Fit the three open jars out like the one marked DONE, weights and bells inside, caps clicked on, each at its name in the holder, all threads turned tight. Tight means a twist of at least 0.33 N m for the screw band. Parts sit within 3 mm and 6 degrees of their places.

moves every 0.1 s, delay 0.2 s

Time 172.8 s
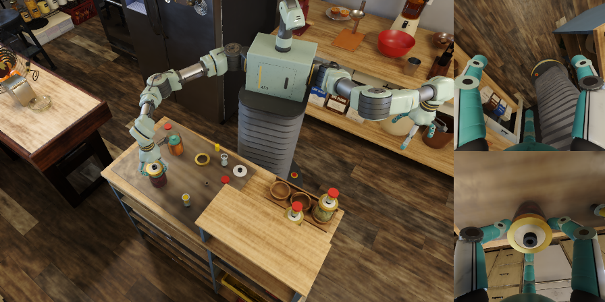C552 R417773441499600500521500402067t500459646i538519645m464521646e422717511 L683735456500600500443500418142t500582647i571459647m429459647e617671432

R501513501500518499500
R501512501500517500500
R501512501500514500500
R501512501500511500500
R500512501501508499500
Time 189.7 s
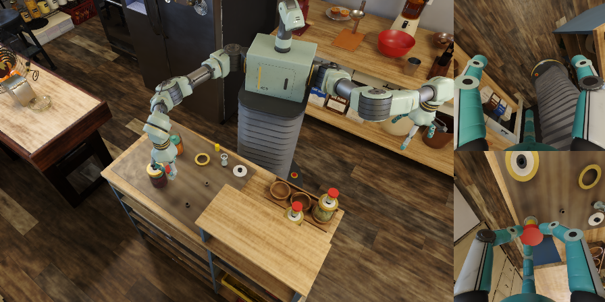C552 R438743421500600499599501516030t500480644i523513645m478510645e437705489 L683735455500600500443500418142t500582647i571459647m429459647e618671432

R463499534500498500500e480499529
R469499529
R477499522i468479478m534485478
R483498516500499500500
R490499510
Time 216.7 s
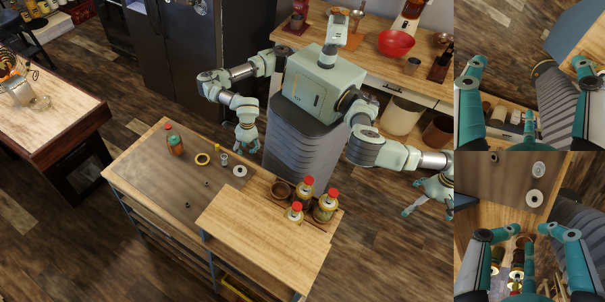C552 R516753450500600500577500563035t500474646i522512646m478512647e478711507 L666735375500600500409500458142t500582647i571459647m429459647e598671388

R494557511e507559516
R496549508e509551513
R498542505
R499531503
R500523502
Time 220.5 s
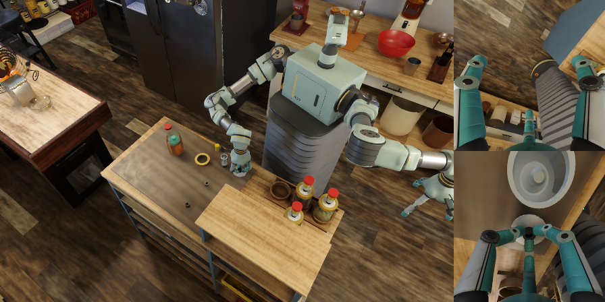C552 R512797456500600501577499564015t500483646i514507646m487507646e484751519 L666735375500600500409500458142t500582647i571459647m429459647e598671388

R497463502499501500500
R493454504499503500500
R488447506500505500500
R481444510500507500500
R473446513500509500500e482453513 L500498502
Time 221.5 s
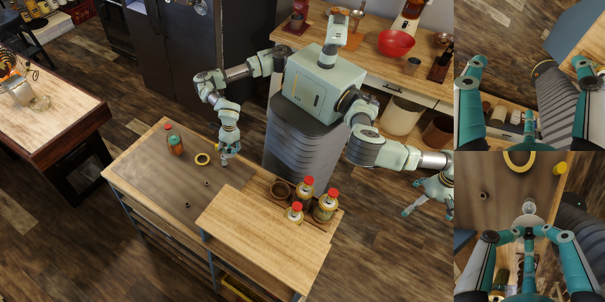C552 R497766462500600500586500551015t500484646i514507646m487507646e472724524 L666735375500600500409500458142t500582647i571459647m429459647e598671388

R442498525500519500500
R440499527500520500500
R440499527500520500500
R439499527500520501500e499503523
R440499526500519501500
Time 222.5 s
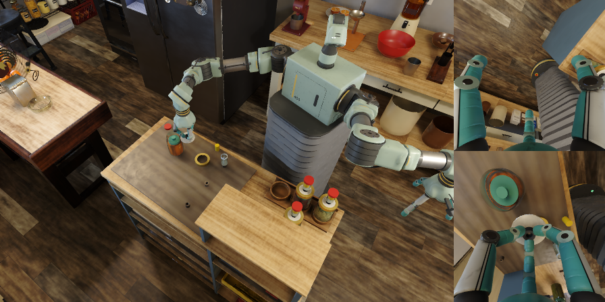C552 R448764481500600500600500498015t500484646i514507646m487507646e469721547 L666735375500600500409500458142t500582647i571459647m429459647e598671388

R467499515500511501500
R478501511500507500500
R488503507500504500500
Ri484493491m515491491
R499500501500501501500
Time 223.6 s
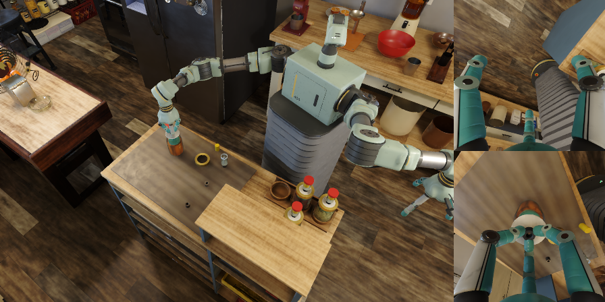C552 R432765488500600500598500479015t500484646i514508646m487507646e469721547 L666735375500600500409500458142t500582647i571459647m429459647e598671388

R501502501
R502504501
R502505500
R502505500
R501506501
R501506501
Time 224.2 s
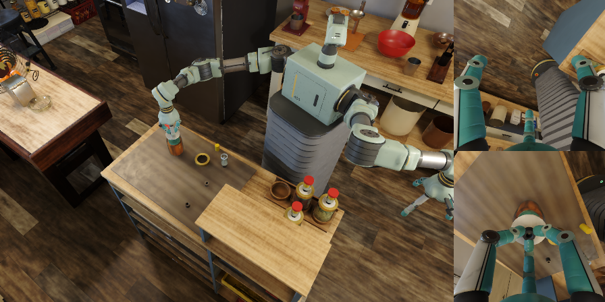C552 R432767488500600500598500479015t500484646i514508646m487507646e469721547 L666735375500600500409500458142t500582647i571459647m429459647e598671388

R501506501
R501504501
R501502501
R501499501
hold
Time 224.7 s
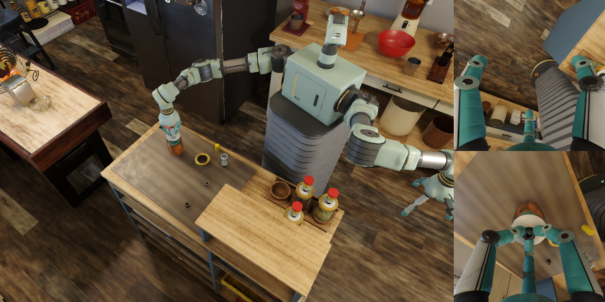C552 R432769488500600500598500479015t500483646i514508646m487507646e469723547 L666735375500600500409500458142t500582647i571459647m429459647e598671388

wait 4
R501498501t500507496i490495495m509495495
Rt500501499i498499499m502499499
R501497501t500499500i501501500m499501500
Rt500498500i502501500m498501500
Rt500497500i503502500m497502500
Rt500494500i506503500m494504500
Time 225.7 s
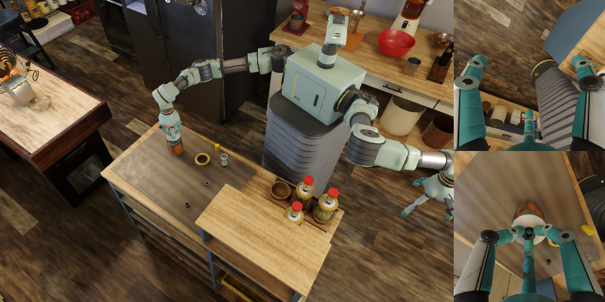C552 R432769488500600500598500479019t500482646i515509646m485508646e469723547 L666735375500600500409500458142t500582647i571459647m429459647e598671388

R501497501i506503500m494504500
R501495501i504503500
R501490501t500498500
R501486501
R505482501499499500500
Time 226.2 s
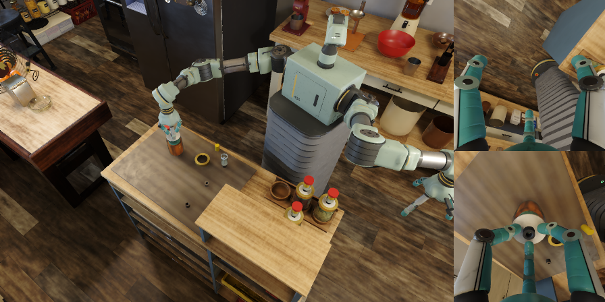C552 R432768488500600500598500479033t500476646i521512646m479512646e469722547 L666735375500600500409500458142t500582647i571459647m429459647e598671388

R511480502500497500500
R523483502500494500500
R535487502500491500500
R548492502500487500500
R558494502500485500500
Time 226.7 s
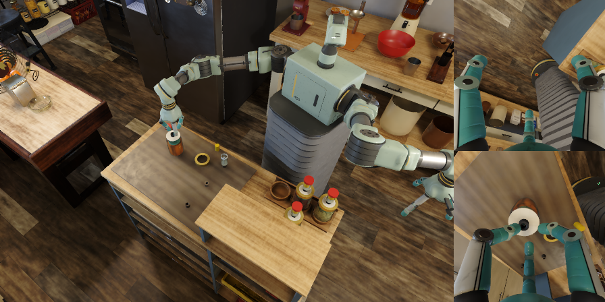C552 R436762488500600500599500483034t500475646i522513646m478512646e468719549 L666735375500600500409500458142t500582647i571459647m429459647e598671388

R565497503500483499500
R568501503500482499500
R568510503500482499500
R565521502500483499500
R558532502500485499500
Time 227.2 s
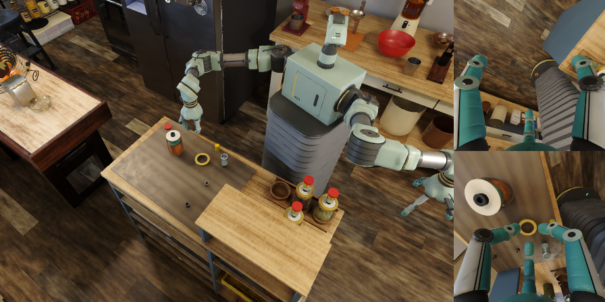C552 R461760489499600500600501506034t500475646i522513646m478512646e469717557 L666735375500600500409500458142t500582647i571459647m429459647e598671388

R548539502500487499500e505533497
R535541502500491499500
R523539501500494499500
R513532501
R507524501500498500500
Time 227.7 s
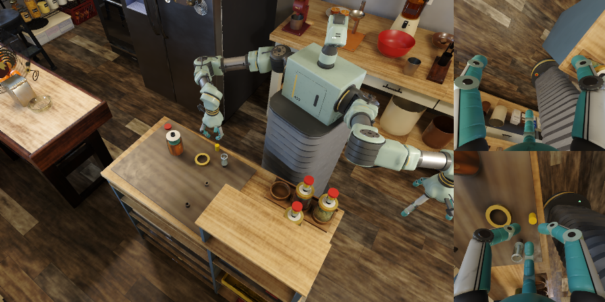C552 R482775490500600500597500525034t500475646i522513646m478512646e470727558 L666735375500600500409500458142t500582647i571459647m429459647e598671388

R503514501
hold
hold
hold
hold
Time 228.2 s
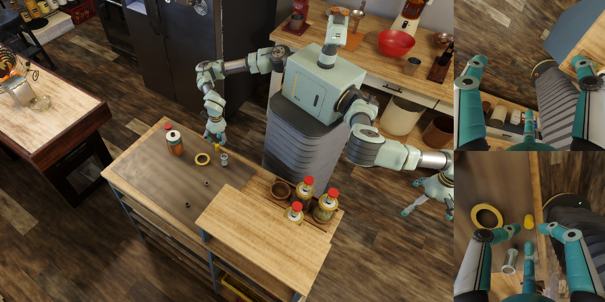C552 R484783490500600500596500527034t500475646i522513646m478512646e472734558 L666735375500600500409500458142t500582647i571459647m429459647e598671388

hold
hold
R500499500
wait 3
R501505501
R501512501
R501520501
R501524501
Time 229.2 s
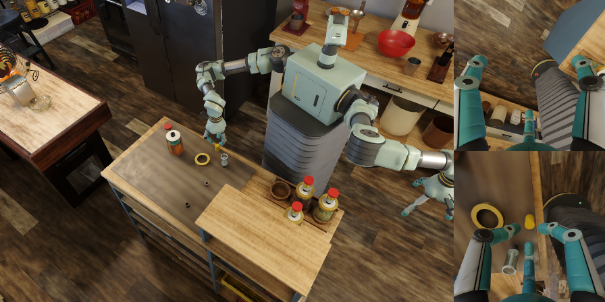C552 R484784489500600500596500527034t500475646i522513646m478512646e472734558 L666735375500600500409500458142t500582647i571459647m429459647e598671388

R500522501
R500518501
R500510501
hold
hold
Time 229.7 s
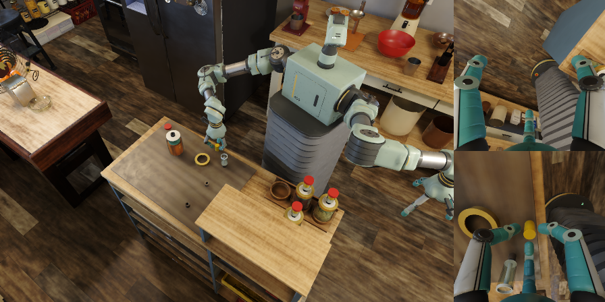C552 R484793489500600500596500527034t500475646i522513646m478512646e474741558 L666735375500600500409500458142t500582647i571459647m429459647e598671388

hold
Rt500503500i497498500m503499500
Rm504498500
Rt500504500i496498500
Rt500504500i496498500m504498500
Ri496498500m504498500
R501499501t500504500i496498500m504498500
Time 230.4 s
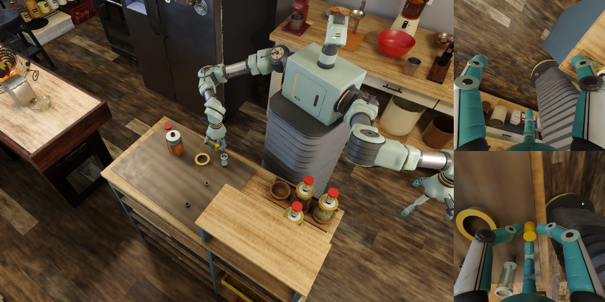C552 R484794489500600500596500527028t500478646i519511646m481511646e474741559 L666735375500600500409500458142t500582647i571459647m429459647e598671388

Rt500504500i496498500m504498500
Ri496497500m504498500
Rt500499500i499499499m501499499
Rt500504498i494496496m506496496
Rt500508496i489494494m511494494
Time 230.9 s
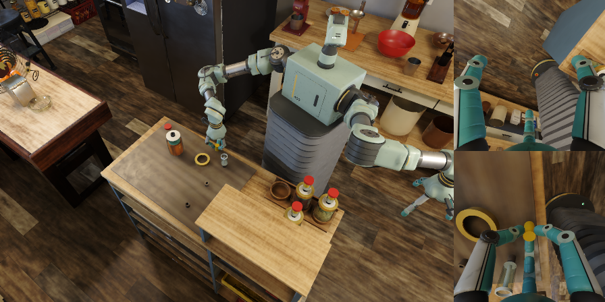C552 R484794489500600500596500527018t500482646i515509647m485509647e474741559 L666735375500600500409500458142t500582647i571459647m429459647e598671388

Rt500511495i487493493m513493493
R500498501
R500493501
R500487501t500509496e498495498
R501477500e496489496
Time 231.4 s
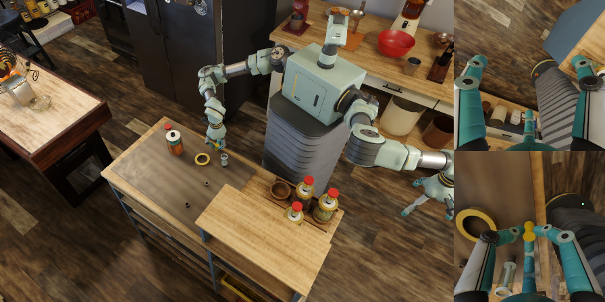C552 R484794489500600500596500527015t500483646i514508646m487507646e474741559 L666735375500600500409500458142t500582647i571459647m429459647e598671388

R502468498500499500500
R503458492500498500500
R506452486500496500500
R509452478500494500500
R512458471500492500500
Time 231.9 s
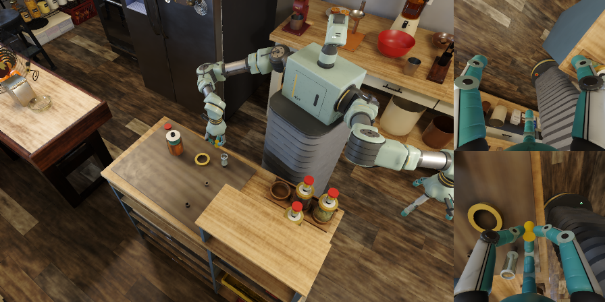C552 R484784489500600500596500528015t500483646i514508646m487507646e472736557 L666735375500600500409500458142t500582647i571459647m429459647e598671388

R515471463500490500500
R516483459500489499500
R515494459500489499500
R514499464500490500500e506507458
R511503472500492500500
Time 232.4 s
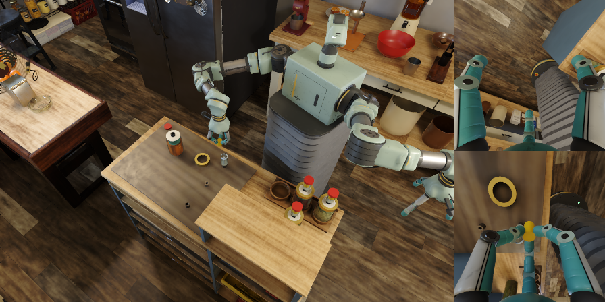C552 R489769476500600500592500539015t500483646i513508646m487507646e469724542 L666735375500600500409500458142t500582647i571459647m429459647e598671388

R508505481499494500500
R504504491
R502502497
hold
hold
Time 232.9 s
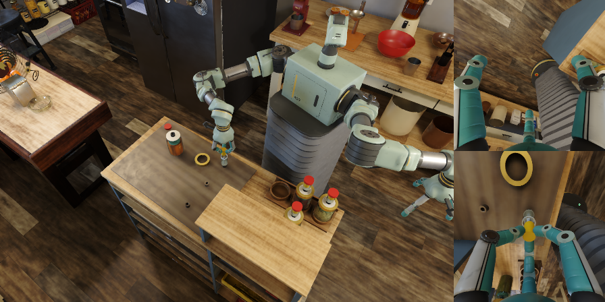C552 R493770464500600500587500549015t500483646i513508646m487507646e472727529 L666735375500600500409500458142t500582647i571459647m429459647e598671388

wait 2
R500501502
R500504502
R500506502
R500507502
R501506502
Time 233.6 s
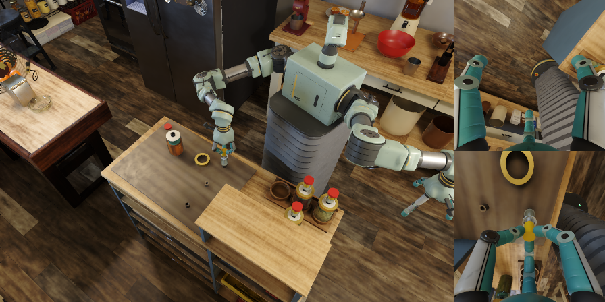C552 R493771464500600500587500549015t500483646i513508646m487507646e472728529 L666735375500600500409500458142t500582647i571459647m429459647e598671388

R501506502
R501506501
R500506501
R500506501
R500506502
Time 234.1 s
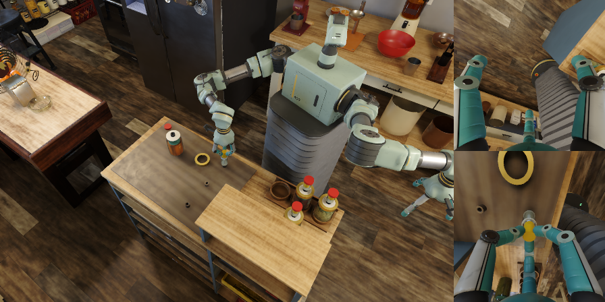C552 R493774464500600500587500549015t500483646i513508646m487507646e472730530 L666735375500600500409500458142t500582647i571459647m429459647e598671388

R500507502
R500507502
R500506501
R501506501
hold
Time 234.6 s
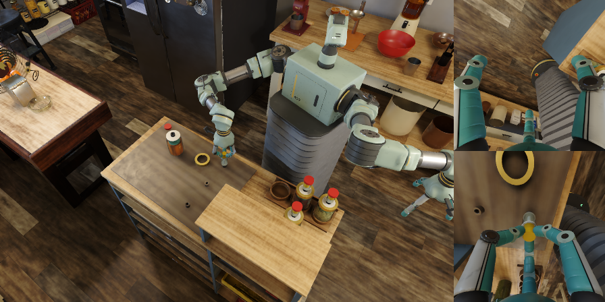C552 R493778464500600500587500549015t500483646i513508646m487507646e473733530 L666735375500600500409500458142t500582647i571459647m429459647e598671388

hold
hold
R500499502
hold
hold
hold
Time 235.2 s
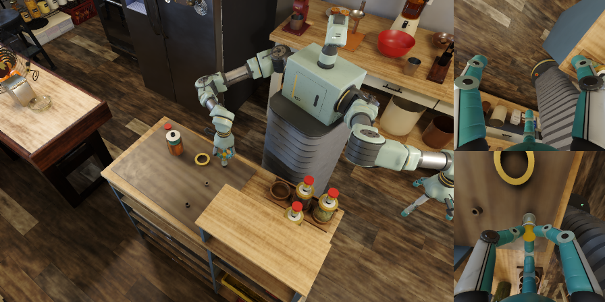C552 R494779464500600500587500549015t500483646i513508646m487507646e473734530 L666735375500600500409500458142t500582647i571459647m429459647e598671388

hold
R500499502
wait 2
Rt500505498i494496497m506497497
Rt500499500i499500500m501500500
Rt500498500i501501500m499501500
Rt500497500i502501500m498501500
Ri502501500m498501500
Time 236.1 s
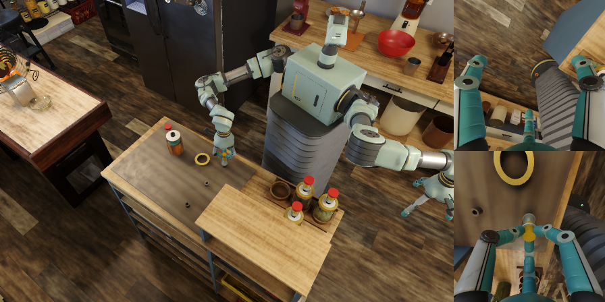C552 R493779464500600500587500549016t500483646i514508646m486508646e473734530 L666735375500600500409500458142t500582647i571459647m429459647e598671388

Ri502501500
Rt500501500
Rt500501500
Ri501501500
hold
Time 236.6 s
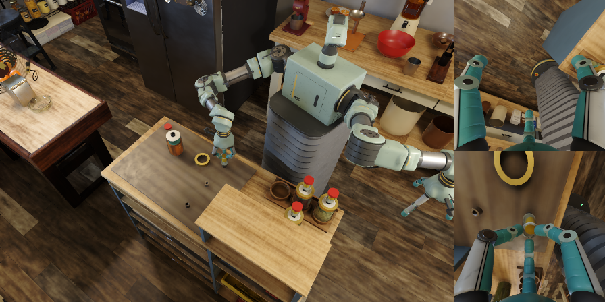C552 R493779464500600500587500549022t500480646i516509646m484509646e473734530 L666735375500600500409500458142t500582647i571459647m429459647e598671388

R500498501
hold
R500495501
R500490502t500499500i501500500m498501500
R498486502500501500500t500498500m498502500
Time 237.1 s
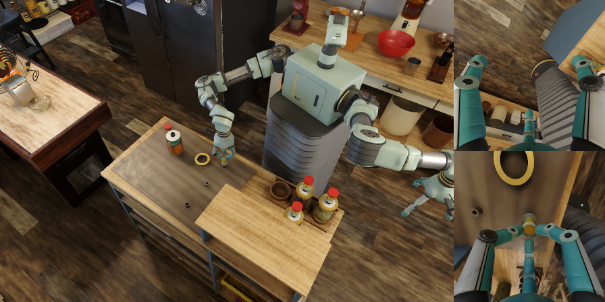C552 R493779464500600500587500549022t500481646i517510646m484509646e473734530 L666735375500600500409500458142t500582647i571459647m429459647e598671388

R495483504500503500500t500498501i501501501
R488484505500506500500i501501501
R480487508500510500500m499500500
R473491510500514500500t500499500
R466494512500517500500e497497515
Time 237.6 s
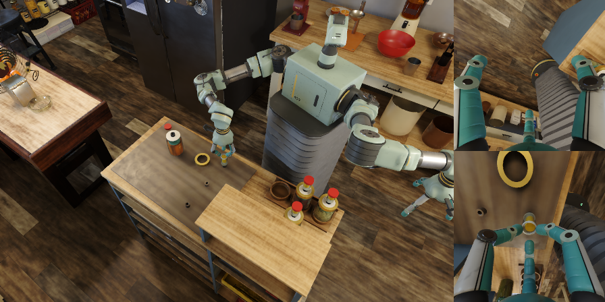C552 R492775465500600500588500547026t500479647i518511647m482511646e472730531 L666735375500600500409500458142t500582647i571459647m429459647e598671388

R462498513500519500500e498500515
R459504514500520500500e499504516
R460513513500520500500e501510514
R464523512500518501500
R471530510500515501500
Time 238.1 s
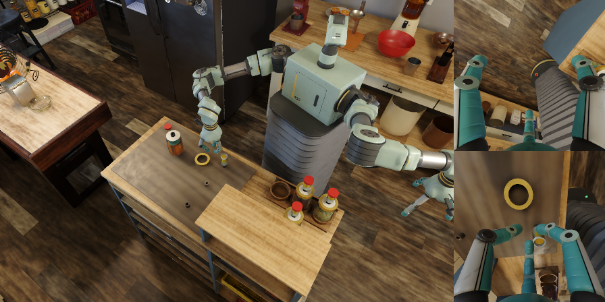C552 R478773469500600500597500525027t500478647i519511647m481510646e470728537 L666735375500600500409500458142t500582647i571459647m429459647e598671388

R480533508500510501500
R488529506500506500500
R494523503500503500500
R498515502
hold
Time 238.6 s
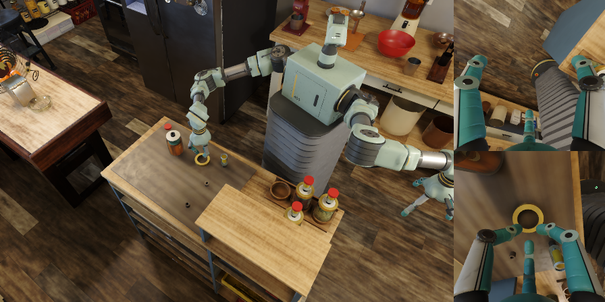C552 R466785472500600500600500505027t500478647i519511647m481510646e472735542 L666735375500600500409500458142t500582647i571459647m429459647e598671388

hold
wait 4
R501499500
hold
hold
hold
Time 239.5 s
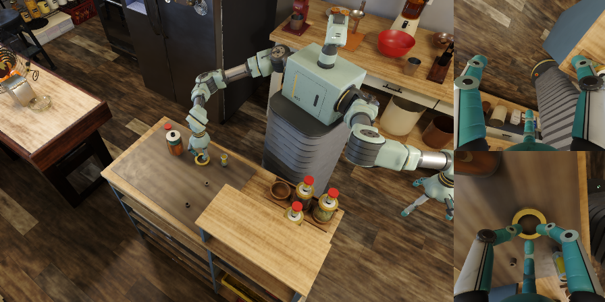C552 R466789472500600500600500504027t500478647i519511647m481510646e473738542 L666735375500600500409500458142t500582647i571459647m429459647e598671388

R501504501t500496500i504502500m496503500
R501511501t500488500i511506500m489507500
R501520501t500480500i518510500m482511501
R500524501t500475500i522513500m478513501
R500523501t500481500i518510500m482510500
R500517501
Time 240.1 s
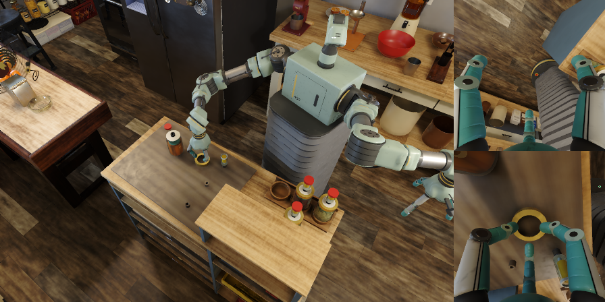C552 R466792472500600500600500504049t500466647i528516647m472516647e474740542 L666735375500600500409500458142t500582647i571459647m429459647e598671388

R500510501
hold
hold
hold
Rt500504500i497498500m504498500
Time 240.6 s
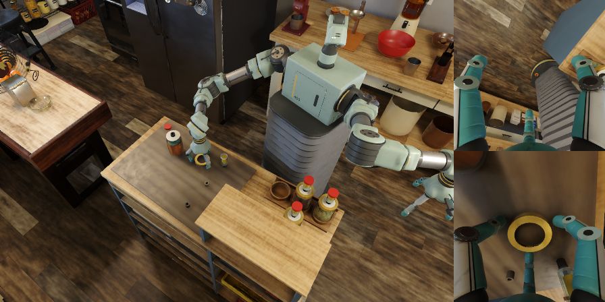C552 R466799472500600500600500504088t500448647i545526647m455526647e476745541 L666735375500600500409500458142t500582647i571459647m429459647e598671388

Rt500505500i496498500
Rm504498500
Rt500505500i496498500m504497500
Rt500505500i496498500m504497500
Rt500505500i496498500m504497500
Rt500505500i496497500m504498500
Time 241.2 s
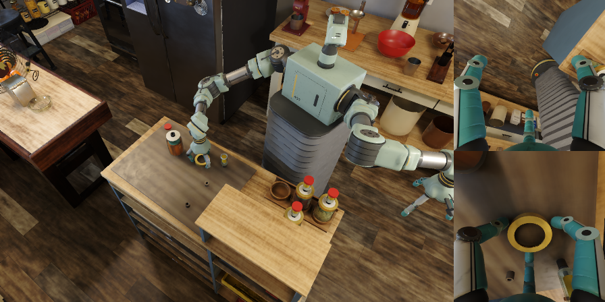C552 R466799472500600500600500504078t500454647i541524647m459523647e476745541 L666735375500600500409500458142t500582647i571459647m429459647e598671388

Rt500505500i496497500m505498500
Rt500500499i500500499m501500500
Rt500511498i485492497m514492497
Rt500523493i471483490m527484490
Rt500532489i462478483m537478482
R501498502i463478483m536479483
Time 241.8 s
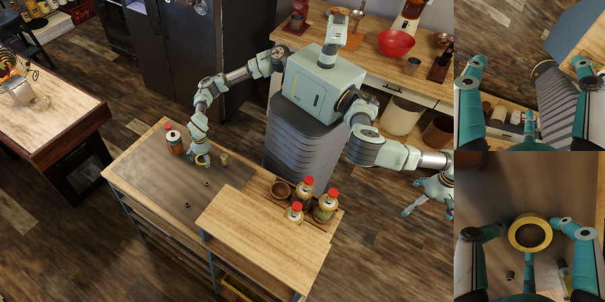C552 R466799472500600500600500504070t500458647i539523646m463521647e476745541 L666735375500600500409500458142t500582647i571459647m429459647e598671388

R501493502t500530489
R501487501
R500477501
R499469502500501500500e494485498
R496458503
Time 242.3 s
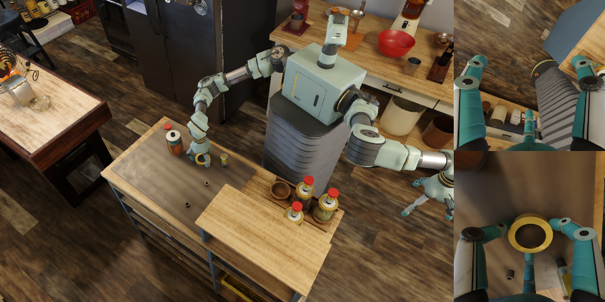C552 R466798472500600500600500504067t500460646i537523646m464521646e475744542 L666735375500600500409500458142t500582647i571459647m429459647e598671388

R494451504500502500500
R488444506500503500500
R483441509500505500500
R476443513500506500500
R471448516500508500500
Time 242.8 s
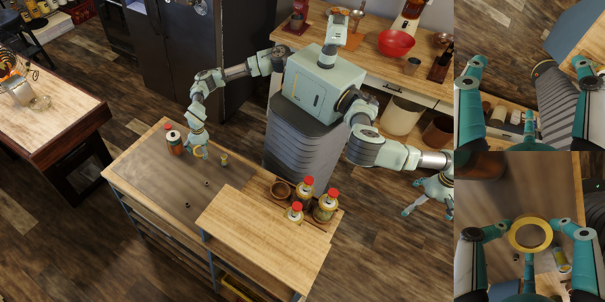C552 R464781473500600500600500502067t500460646i537523646m464521646e471733542 L666735375500600500409500458142t500582647i571459647m429459647e598671388

R465461519500509500500
R461474521500510500500
R456487523500511500500i464476483
R454494524500512500500
R457498522500511500500
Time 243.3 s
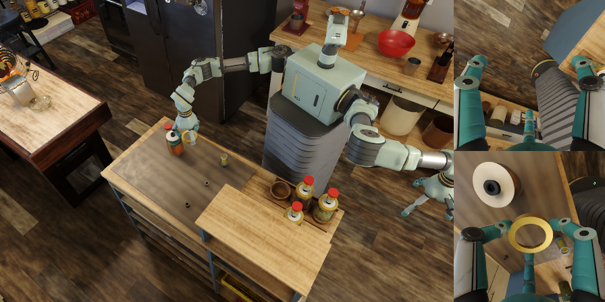C552 R451762479500600500600500491067t500460646i537523646m464521646e468719546 L666735375500600500409500458142t500582647i571459647m429459647e598671388

R463499520500510500500
R474503514500507501500
R484507510500505501500
R493512505e502513496
R497513502
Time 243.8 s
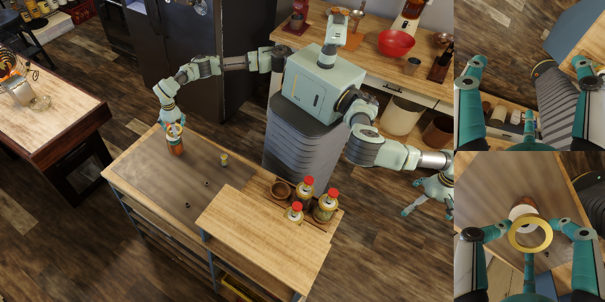C552 R434761487501600500597499476067t500460646i537522646m465521646e468717547 L666735375500600500409500458142t500582647i571459647m429459647e598671388

R500510501
hold
hold
hold
hold
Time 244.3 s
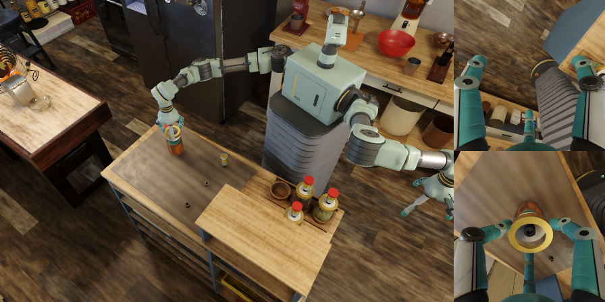C552 R432766488500600500596500474067t500460646i537522646m465521646e469721547 L666735375500600500409500458142t500582647i571459647m429459647e598671388

R501501501
R500503501
R500505501
R499505501
R500506501
R501506500
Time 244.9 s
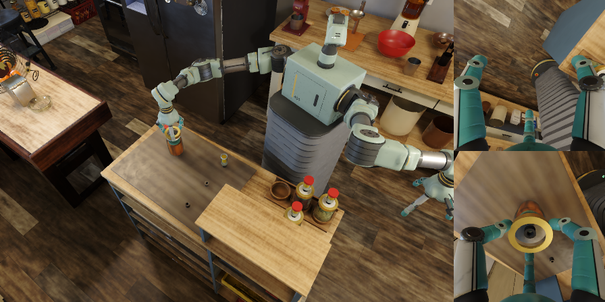C552 R432767488500600500596500474067t500460646i537522646m465521646e469722547 L666735375500600500409500458142t500582647i571459647m429459647e598671388

R501506500
R501505500
R501505501
R501505501
hold
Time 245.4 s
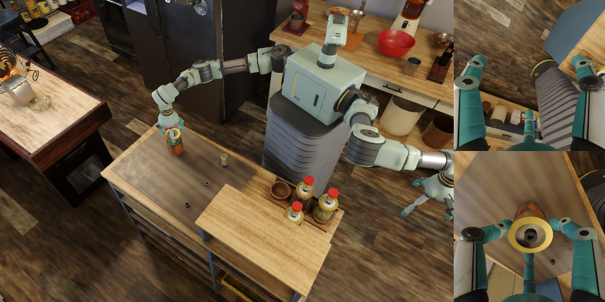C552 R431770488500600500596500474067t500460646i537522646m465521646e469724546 L666735375500600500409500458142t500582647i571459647m429459647e598671388

hold
R501499501
hold
hold
hold
hold
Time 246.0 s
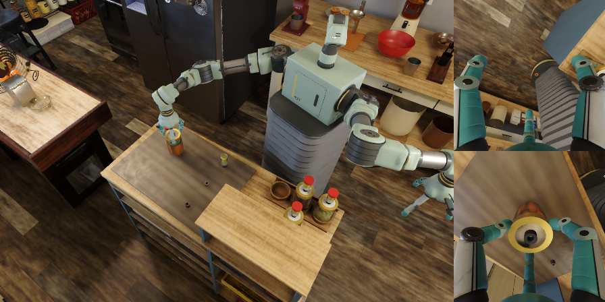C552 R431771488500600500596500473067t500460646i538522646m465521646e469725546 L666735375500600500409500458142t500582647i571459647m429459647e598671388

hold
R501499501500501500500
R501500502500515500500
R501501502500533500500
R501502502499548500500
R501503502500555500500
R501502502500557500500
R502502502500558500500
